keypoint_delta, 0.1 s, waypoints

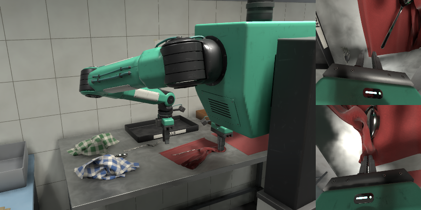R 290 553 1181, 1 100 0, -40 0 92, 4. L 26 508 1186, 0 100 1, 28 1 -96, 22. Base. Camera 567, -1 27 96, 100 3 0

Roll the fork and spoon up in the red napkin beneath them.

R500501500502500496499500504 L530500490501500500499500500
